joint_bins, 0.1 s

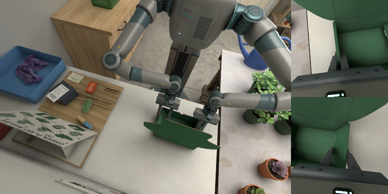R joints 66 18 -96 114 39 -90 98, 543 2 43, 41 1 -91, 1 -100 -1, 48. L joints 76 46 -114 124 35 -70 96, 540 225 23, 41 1 -91, 2 -100 0, 9. Torso joints 807. Base. Camera 929 -10 875, -51 -14 -85, -35 94 5

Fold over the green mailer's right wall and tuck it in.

128 129 128 128 128 129 128 60 128 128 128 128 128 128 128 0 128 128 128 128
